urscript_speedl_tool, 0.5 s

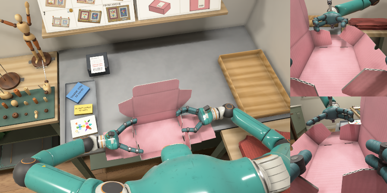R 182 1069 509, -97 6 -22, -22 5 98, 75, tips 0 -47 146, 12 45 147, -12 46 147. L -32 1063 432, 98 7 21, 20 6 -98, 126, tips 0 75 146, 12 -74 147, -12 -74 146. Base. Camera 1944, 0 85 52, 100 -1 0

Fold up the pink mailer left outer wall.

speedl(in_tool([0.000, 0.000, 0.000, 0.00, 0.00, 0.00]), a=5) # right
rq_move(98) # right
set_thumb([0.000, 0.000, 0.000]) # right
set_index([0.000, 0.000, 0.000]) # right
set_middle([0.000, 0.000, 0.000]) # right
speedl(in_tool([-0.014, 0.003, 0.001, 0.00, 0.00, 0.00]), a=5) # left
rq_move(0) # left
set_thumb([0.000, 0.000, 0.000]) # left
set_index([0.000, 0.000, 0.000]) # left
set_middle([0.000, 0.000, 0.000]) # left
set_base([0.000, 0.000, 0.000])
